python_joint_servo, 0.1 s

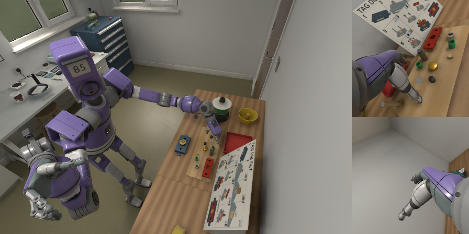R joints 82 42 23 131 22 -99 98, 410 -428 629, 97 20 16, 19 -98 8, 96, tips 15 -12 123, 21 106 124, 4 106 125, -13 107 122. L joints 74 27 -31 56 61 -67 -34, 655 233 53, 0 0 -100, -79 61 0, 71, tips 15 12 123, 15 -103 124, 6 -44 74, -10 -40 66. Torso joints 468. Base. Camera 728 -493 1009, -28 63 -72, 94 34 -7
right.servo_j([1.431, 0.741, 0.399, 2.290, 0.378, -1.729, 1.705])
right.gripper.move(0.096)
right.move_thumb(0.015, -0.012, 0.123)
right.move_index(0.021, 0.106, 0.124)
right.move_middle(0.004, 0.106, 0.125)
right.move_ring(-0.013, 0.107, 0.122)
left.servo_j([1.295, 0.479, -0.537, 0.971, 1.058, -1.165, -0.593])
left.gripper.move(0.071)
left.move_thumb(0.015, 0.012, 0.123)
left.move_index(0.015, -0.103, 0.124)
left.move_middle(0.006, -0.044, 0.074)
left.move_ring(-0.010, -0.040, 0.066)
torso.move(0.468)
base.move(0.000, 0.000, 0.000)

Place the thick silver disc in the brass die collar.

left.servo_j([1.294, 0.477, -0.537, 0.967, 1.058, -1.162, -0.595])
left.gripper.move(0.069)
left.move_thumb(0.015, 0.010, 0.123)
left.move_index(0.015, -0.104, 0.124)
left.move_middle(0.006, -0.044, 0.073)
